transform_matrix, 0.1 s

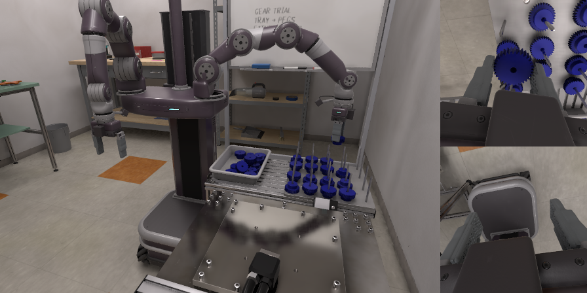R 332 -106 131, 0 0 -100, 0 -100 0, 94. L -39 696 145, 1 1 -100, 96 -29 0, 51. Base. Camera 1045 582 524, -87 -31 -39, -33 94 -2
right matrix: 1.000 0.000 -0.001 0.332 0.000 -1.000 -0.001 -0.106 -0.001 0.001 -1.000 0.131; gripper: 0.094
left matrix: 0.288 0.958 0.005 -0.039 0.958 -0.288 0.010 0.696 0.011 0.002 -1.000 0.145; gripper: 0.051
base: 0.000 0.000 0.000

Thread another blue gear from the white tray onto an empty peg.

left matrix: 0.274 0.962 -0.003 -0.053 0.962 -0.274 0.020 0.728 0.019 -0.009 -1.000 0.144; gripper: 0.042
